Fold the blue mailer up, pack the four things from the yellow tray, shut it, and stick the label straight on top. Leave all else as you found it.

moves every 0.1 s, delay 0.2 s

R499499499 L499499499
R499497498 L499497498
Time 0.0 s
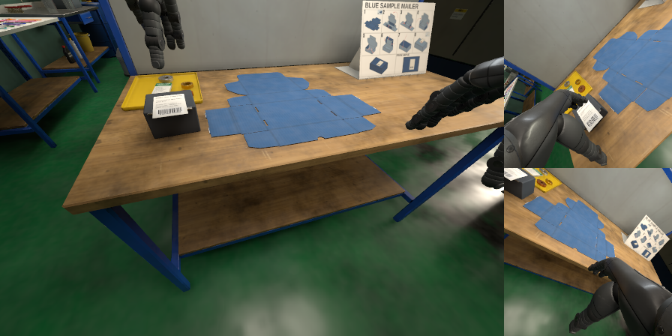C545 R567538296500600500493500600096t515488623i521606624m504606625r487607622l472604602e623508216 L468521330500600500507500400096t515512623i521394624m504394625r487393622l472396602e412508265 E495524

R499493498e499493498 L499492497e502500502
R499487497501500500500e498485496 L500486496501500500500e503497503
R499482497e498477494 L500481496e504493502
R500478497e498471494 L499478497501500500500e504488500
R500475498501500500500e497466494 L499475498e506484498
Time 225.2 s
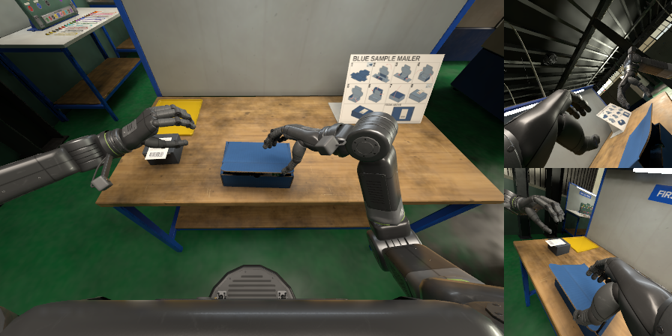C553 R517595328456590500451476584072t515503624i521591625m504590625r487591622l473591608e587617276 L457582337578550538451586488047t515484624i521422625m504422625r488421622l472420609e365562257 E500552

R511508536513485493500 L529502498500497500500
R510512535513485493500 L529503498500497500500
R509514534513485493500 L530503498499496500500
R509514534513485493500 L530503498499496500500
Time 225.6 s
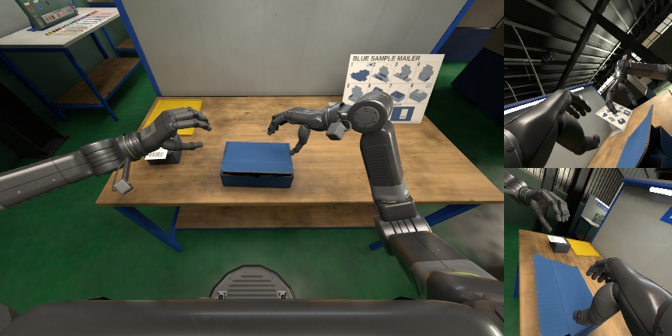C553 R523594345466594508430469565072t515503624i521591625m504590625r487591622l473591608e590611282 L468583336576551541451586485047t515484624i521422625m504422625r488421622l472420609e367566261 E500552

R508514534513485493500 L530503498499496500500
R508515534513485493500 L530503498499497500500
R507518535513485493500 L531505497499497500500
R505522536513485493500 L532506497499497500500
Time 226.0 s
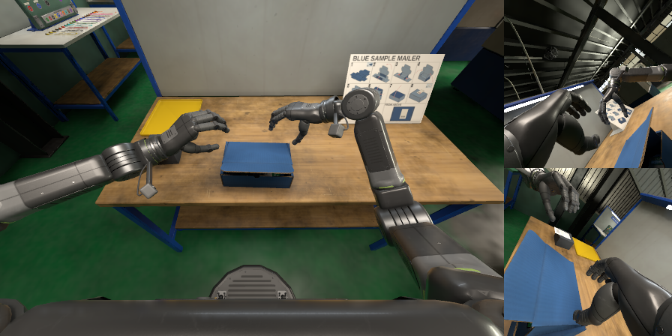C553 R526600359472594517416467544072t515503624i521591625m504590625r487591622l473591608e589607287 L479585336574551544452586481047t515484624i521422625m504422625r488421622l472420609e370574266 E500552

R502526537513485493500 L532509497499496500500
R499531538513485493500 L533511497499496500500
R498536539513485493500 L534513498499495500500e544559498
R495537532512487494500 L530512498500496500500e541549496
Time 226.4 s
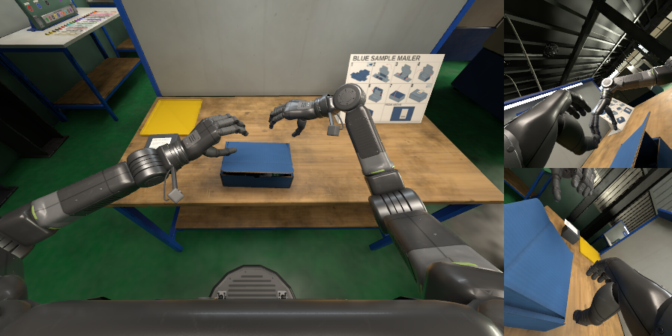C553 R528609373476593527407470520072t515503624i521591625m504590625r487591622l473591608e585603293 L492587335572552546452585478047t515484624i521422625m504422625r488421622l472420609e379592269 E500552

R494536518509491495500 L521511498500497500500
R491534503505495497500 L511509498
R489532492 L505508498
R490524489 L502506498
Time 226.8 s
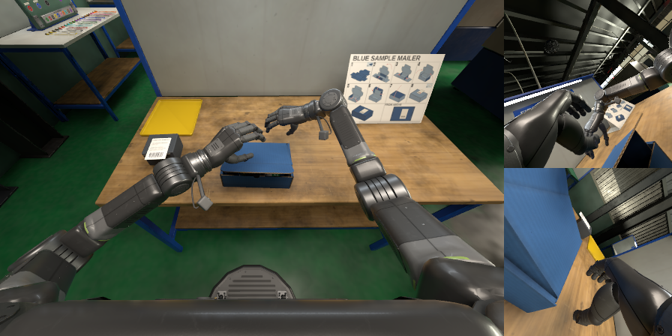C553 R526623386478590536403476500072t515503624i521591625m504590625r487591622l473591608e577599298 L503593335569553549454585474047t515484624i521422625m504422625r488421622l472420609e394611267 E500552

R495513492
hold
R500499499
hold
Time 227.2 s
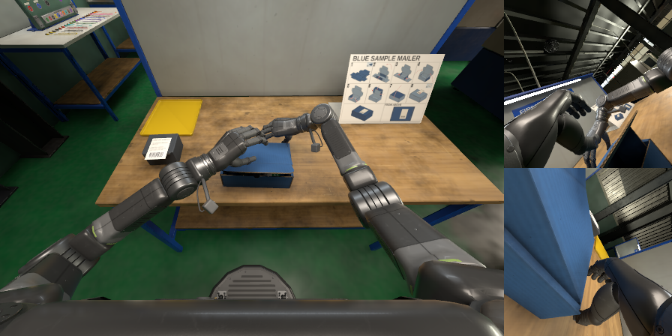C553 R523633384478590538403478498072t515503624i521591625m504590625r487591622l473591608e575604296 L504595335569553550454585474047t515484624i521422625m504422625r488421622l472420609e395613267 E500552

hold
hold
L499499499
hold
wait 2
